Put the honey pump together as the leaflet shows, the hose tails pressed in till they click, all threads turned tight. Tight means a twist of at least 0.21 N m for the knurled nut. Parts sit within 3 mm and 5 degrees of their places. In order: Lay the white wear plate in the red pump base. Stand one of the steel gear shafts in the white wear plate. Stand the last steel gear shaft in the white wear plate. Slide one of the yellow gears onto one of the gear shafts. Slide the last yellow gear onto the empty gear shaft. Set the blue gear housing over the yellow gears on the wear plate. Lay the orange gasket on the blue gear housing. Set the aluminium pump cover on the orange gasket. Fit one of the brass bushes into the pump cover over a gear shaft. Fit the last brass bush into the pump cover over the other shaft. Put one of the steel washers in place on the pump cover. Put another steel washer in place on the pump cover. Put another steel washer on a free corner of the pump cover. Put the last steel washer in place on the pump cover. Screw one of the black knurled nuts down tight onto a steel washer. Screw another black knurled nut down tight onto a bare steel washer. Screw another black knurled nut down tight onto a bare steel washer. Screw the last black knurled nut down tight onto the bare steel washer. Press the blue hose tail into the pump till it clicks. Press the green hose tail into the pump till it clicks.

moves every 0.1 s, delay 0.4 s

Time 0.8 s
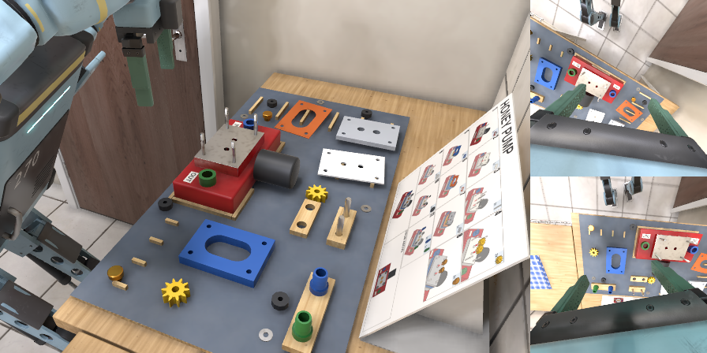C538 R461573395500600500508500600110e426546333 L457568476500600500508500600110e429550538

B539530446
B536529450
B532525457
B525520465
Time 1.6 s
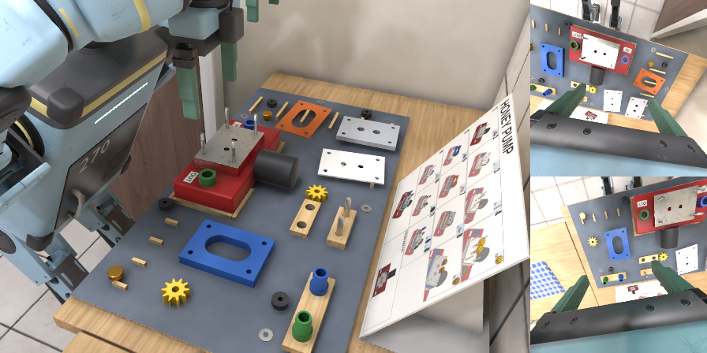C538 R483574386499600500536500593110e429546336 L501569466500600500536500593110e489550533

hold
hold
hold
hold
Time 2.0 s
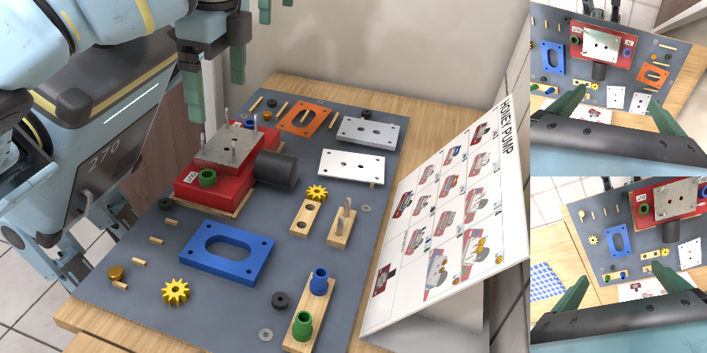C538 R484574384500600500539500592110e430546336 L505569463500600500539500592110e499550530

hold
R510505502500500500460 L508507498500499500500
R522513504500500500460 L517516495
R532525506500500500460 L525529493500498500500
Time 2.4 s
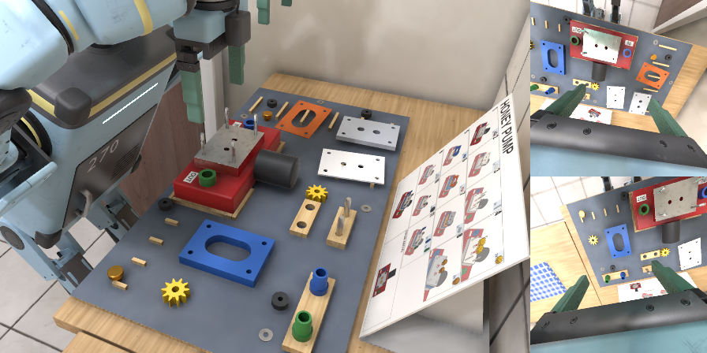C538 R484574384500600500539500592110e430546336 L505569463500600500539500592110e498550530

R537534507500500500460 L529538492500497500500
R537539507500500500460e525516511 L530543492500497500500
R536540507500500500461e524516512 L529544493500498500500e511518500
R536540507e524518512 L527544493500498500500e510517499
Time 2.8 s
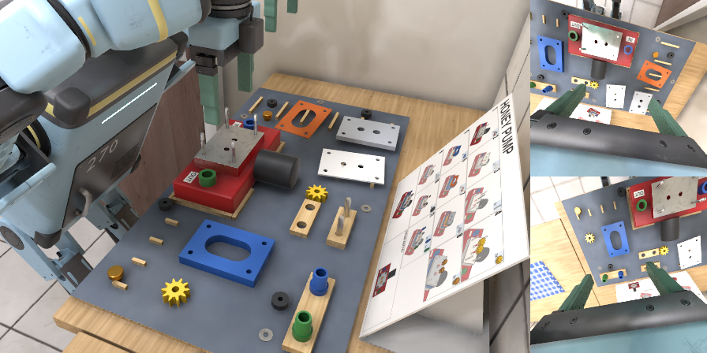C538 R490578385500600500539500592086e433547338 L509574462500600500538500593110e500552530

R535541507e524520513 L527544492500497499500e511518497
R535542506500499499500 L527545492500497499500e511519496
R535542506 L527545492500497500500e510519495
R534542507 L527545493500497500500e510519493
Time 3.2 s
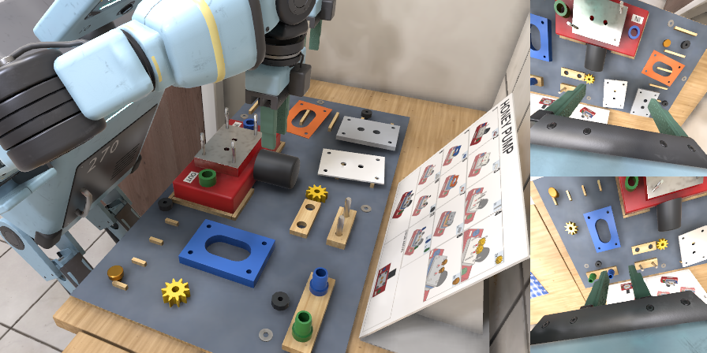C538 R506595389499600500539500592028e444554343 L522592458499600501534500594110e506561530

R533543507 L526545493500497500500e510519492
R532543506 L526545493499498499500e510520491
R529543505 L525546493499497499500e509520491
R522536504 L524546493500497500500e508520490
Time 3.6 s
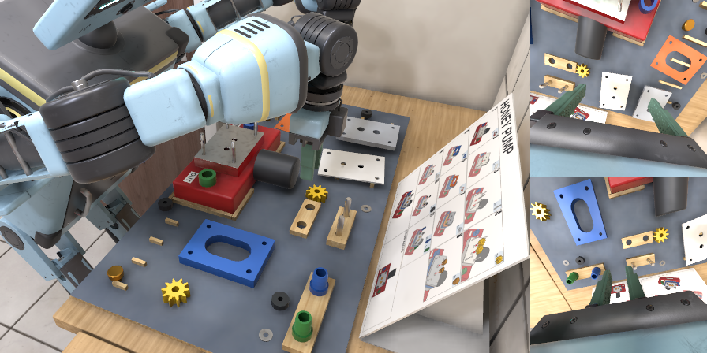C538 R521613391499600500538500592025e455564350 L534612455499600501530500596110e510569527

R514525503 L522543493500498499500e508518487
R506514501 L516536495500498499500
L510526497
L504514499500499500500
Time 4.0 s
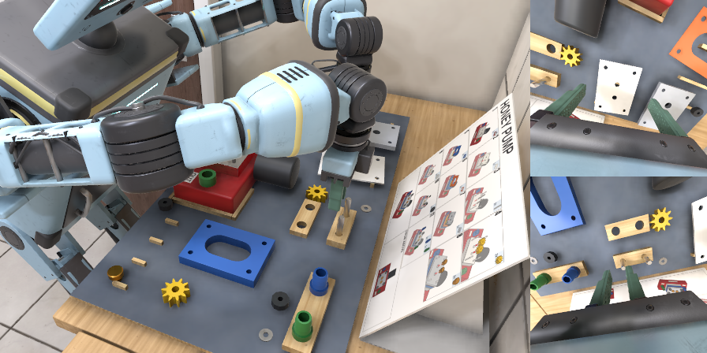C538 R534632394499600500538500593025e465576359 L545633452499600500525500597110e515577523

L501504500
hold
hold
L499504500
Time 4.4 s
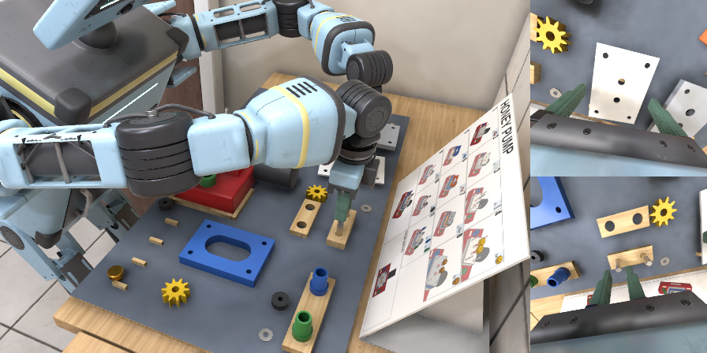C538 R537637394500600500538500593025e467580362 L551647450500600501523500597110e518584519

L499508501
L500511501
L500511500
L500507500
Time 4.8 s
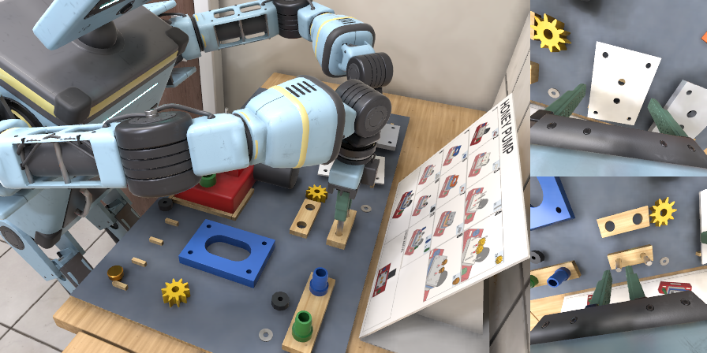C538 R537637394500600500538500593025e467580362 L551647450500600500523500597110e518585519

L500502500
hold
hold
L500500500500500499489
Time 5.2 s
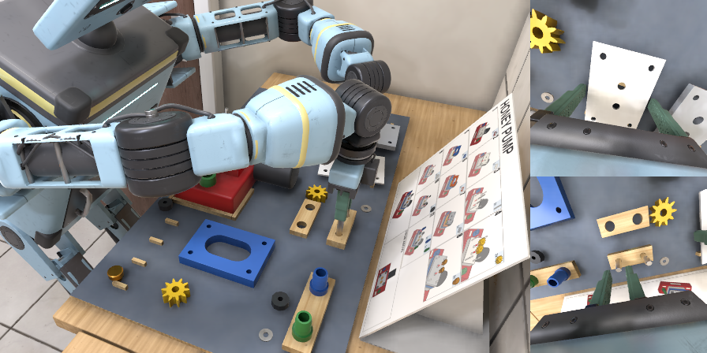C538 R537637394500600500538500593025e467580362 L551652450500600500523500597110e518587519

hold
hold
hold
hold
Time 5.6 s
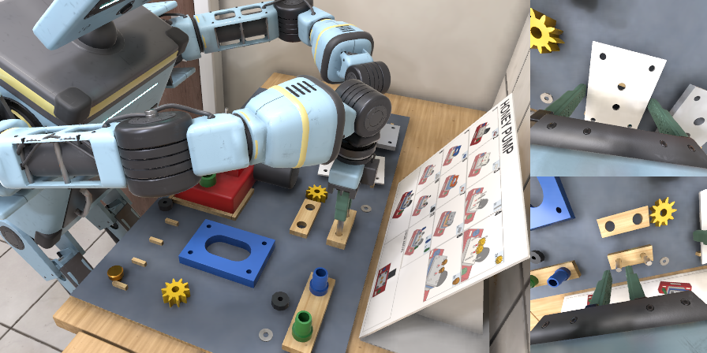C538 R537637394500600500538500593025e467580362 L551652450500600500523500597110e518587519

hold
hold
hold
hold
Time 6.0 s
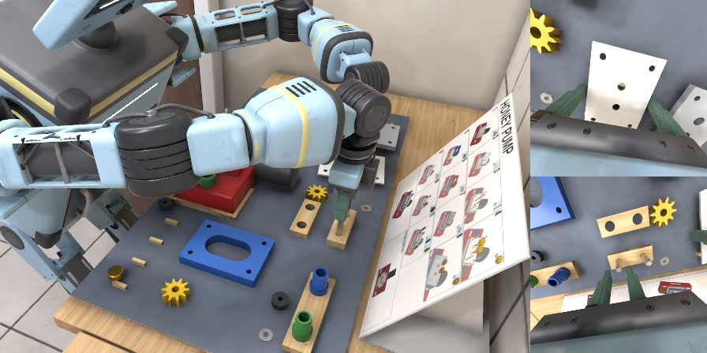C538 R537637394500600500538500593025e467580362 L551652450501600500523500597105e518587519

L500499500
L500493500
L500483500500502500500
L496473500500508500500
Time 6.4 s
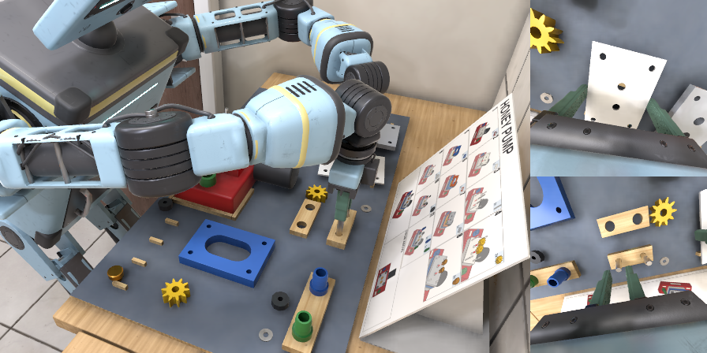C538 R537637394500600500538500593025e467580362 L551652450501600500523500597103e518587519

R500500500 L489465500500517501500e496483503
L481463499500524501500e495482505
L472465499500527500500e494483508
L466470499500527500500
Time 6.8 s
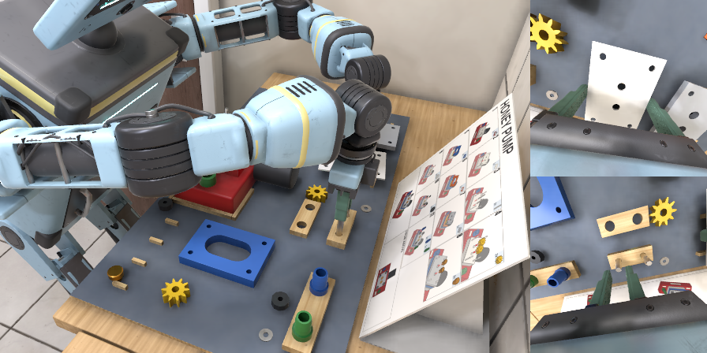C538 R537637394500600500538500593025e467580362 L551647450500600500526500597103e518586519

L463474500500526500500
L461478499500526501500
L459480499501527501500
L458483499501527501500
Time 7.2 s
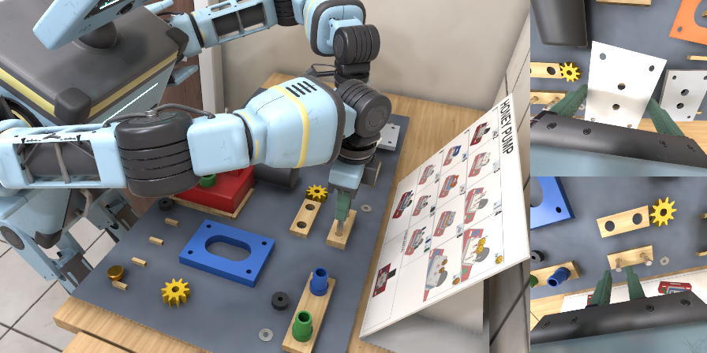C538 R537637394500600500538500593025e467580362 L541632450501600500558500581103e516579522

L457485499500527500500e496491503
L456487499500526500500e496489500
L455489499500526501500e497490497
L455492499501527501500
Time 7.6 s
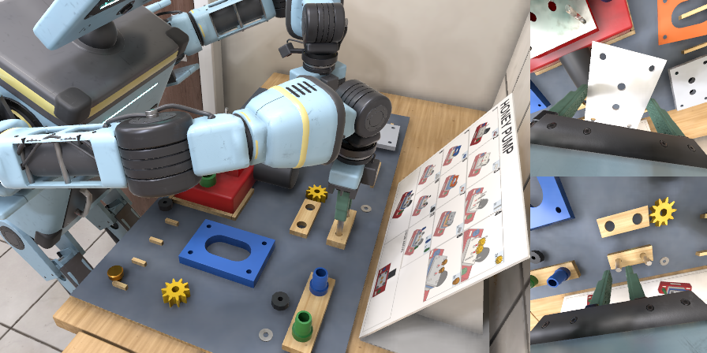C538 R537637394500600500538500593025e467580362 L524622450500600500586500551103e514575525

L455494498500527501500
L456498498500526501500
L456503499500526500500
L464508499500523500500e502497487
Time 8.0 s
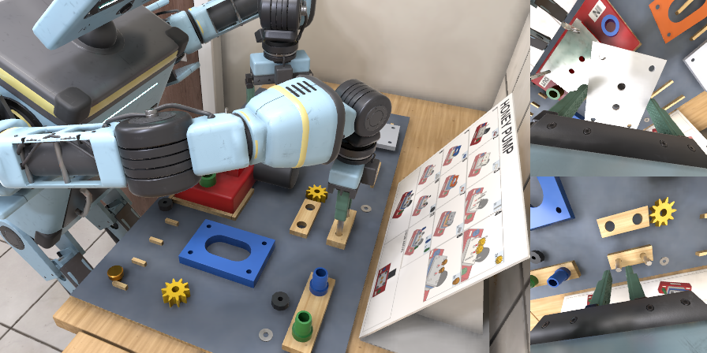C538 R537637394500600500538500593025e467580362 L505617449500600500599500513103e512571526

L477514499500517501500e503502491
L490513500500509501500
L497507500
L500501500500501500500
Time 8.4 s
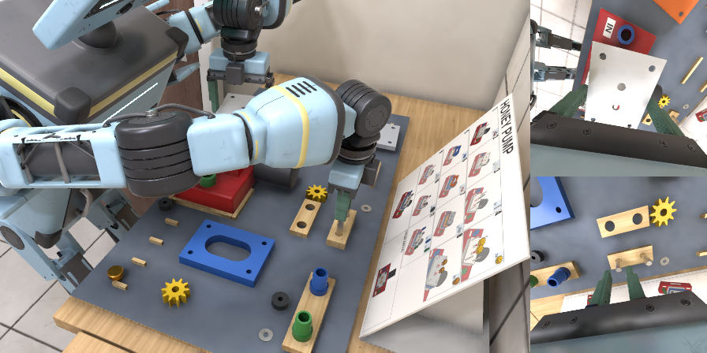C538 R537637394500600500538500593025e467580362 L485617449501600500596499473103e513569521

hold
hold
R500504500 L500502499500499500500
R500508500500500501500 L500505499
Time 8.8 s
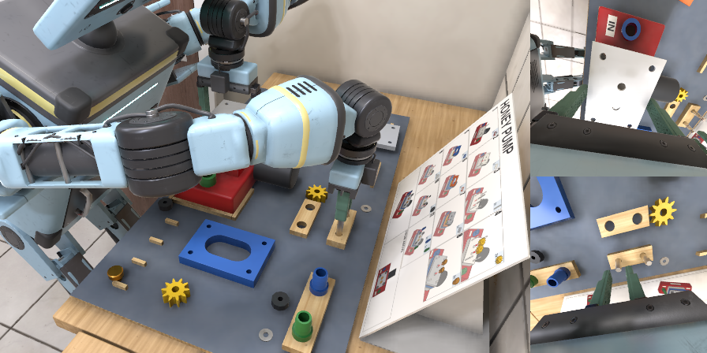C538 R537637394500600500538500593025e467580362 L481621449500600500593500462103e514570519

R500512500 L500506500499499500500
R501514500 L500507500
R500514500 L500512500
R500512500 L500517500
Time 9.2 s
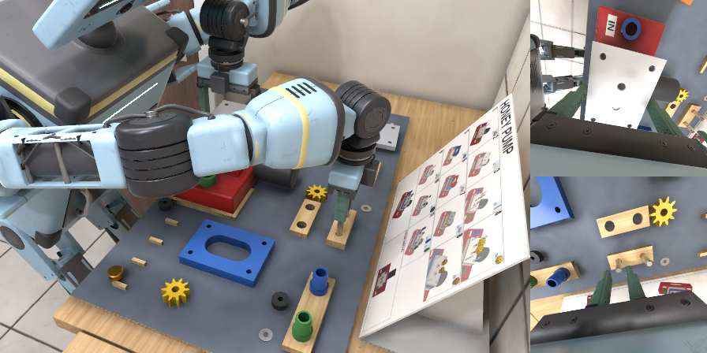C538 R537638394500600500538500593025e467580362 L481622449500600500593500462103e514570518

R500508499 L500519500
L500520500
L501519500
L501517500e502507499
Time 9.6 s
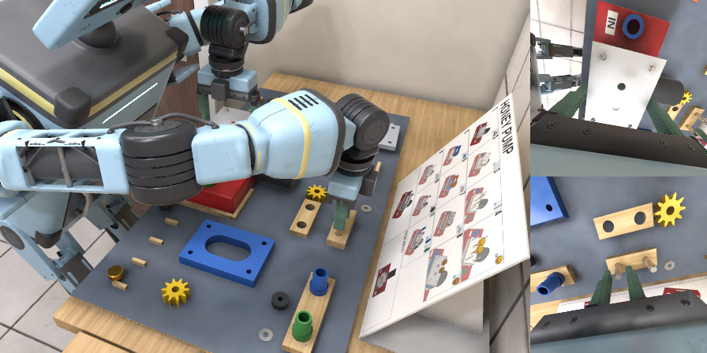C538 R537644395499600500538500593025e467583362 L481626449500600500593500463103e514572519

L500509500e500501499
hold
hold
R500500500500500500484 L500502499500500499510
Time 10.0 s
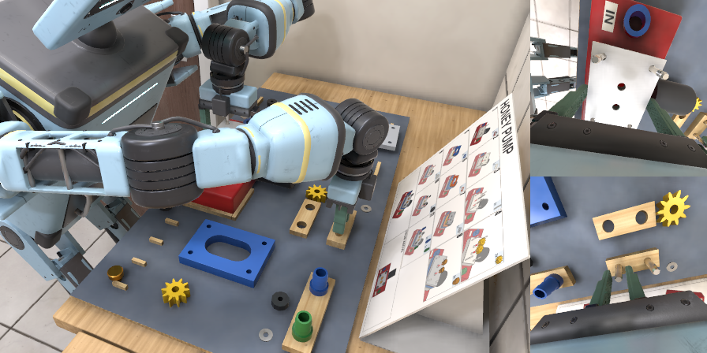C538 R537645394499600500538500593025e468584362 L481635449500600500593500462103e516577518

hold
L500502500
hold
hold
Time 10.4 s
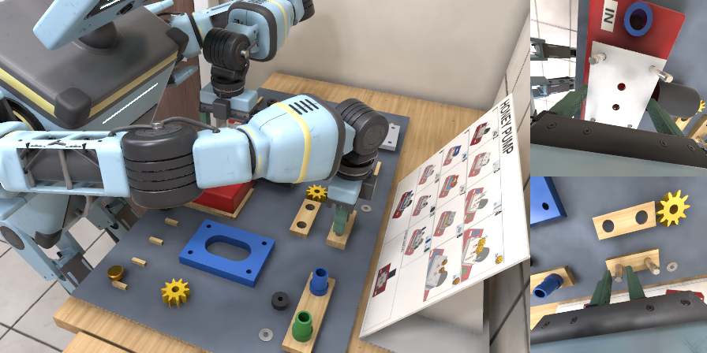C538 R537645394499600500538500593025e468585362 L481636449499600500593501462103e516577518

R500499500 L500498500
L500493500
L500484500
R500494500 L500475500
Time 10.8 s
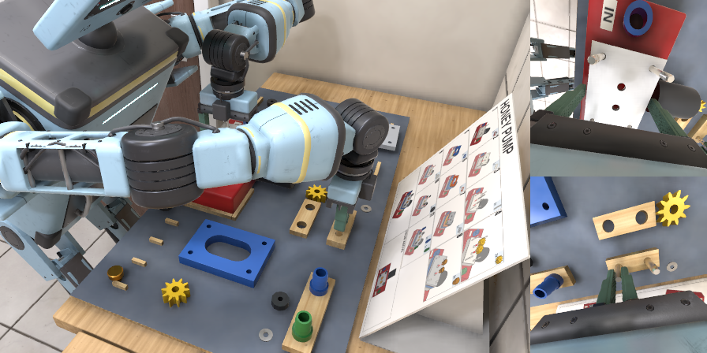C538 R537645394499600500538500593011e468585362 L481636449500600500593500462110e516578517

R500485500 L500468500
R499477502500501500500 L506469501
R496472504500503500500 L518477503
R488472511500508500500 L532485506e496501518
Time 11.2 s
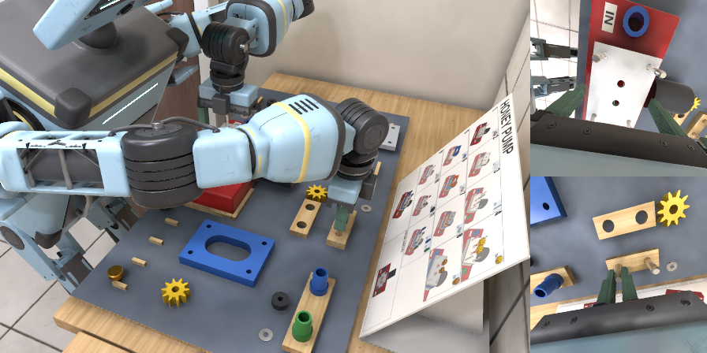C538 R537645394499600500538500593011e468584362 L481631449500600500593500463110e516576518

R477477520500513500500 L543492509e497508521
R470481526500516500500 L549496510e498512520
R466484529500518500500 L551499510e498510516
R465485530500518500500 L551500509
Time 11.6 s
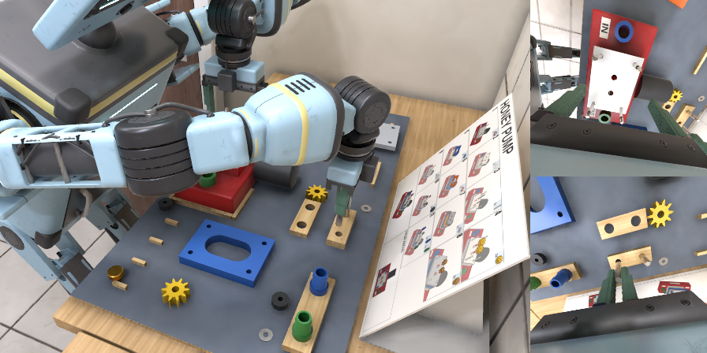C538 R536634396499600500541500591011e467580363 L487620450500600500593500462110e514572521

R465486531500518500500e491478501 L550502509
R465489531500518501500e491479504 L544506508
R465490531501518501500e492480506 L532508506
R464491531501518500500 L519508504
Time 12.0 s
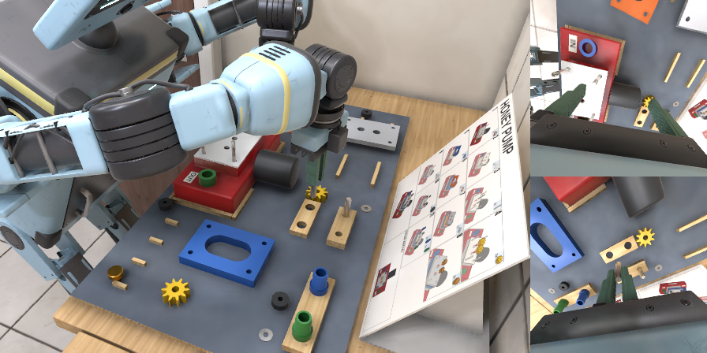C538 R522626407500600500562500578011e463571359 L508618454500600500593500463110e512575529

R464491531500518500500 L507504501500500500500
R464493531500518501500
R464495532500519501500e493482516
R465498531500518500500
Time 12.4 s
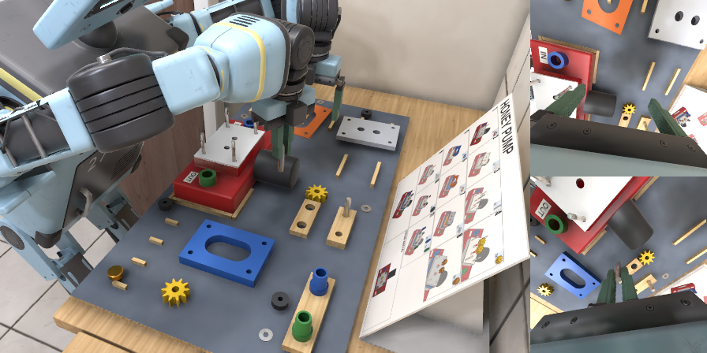C538 R507621421500600500581500558011e459562360 L525621457500600500593500462110e513579532

R465503531500518500500e499493515
R471508525501515500500e503500512
R483514516501511500500
R492513507500507500500
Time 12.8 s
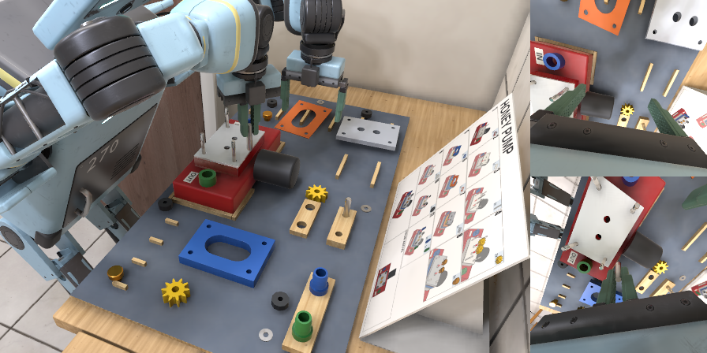C538 R491618434500600500594500534011e456553366 L525621457499600500593500462110e513580532

hold
hold
hold
hold
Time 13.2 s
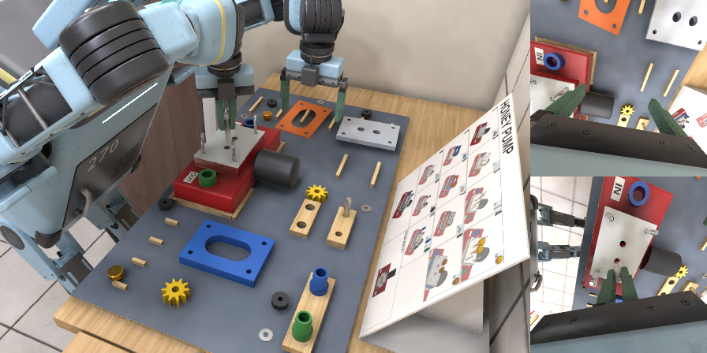C538 R481623444500600500599500514011e456551372 L525621457500600500593500462110e513580532

R500502500 L504498490500500500460
R500504500500500501500 L507497477500500500460
R500506499 L511502464500500500460
R501507499 L514508456500500500460
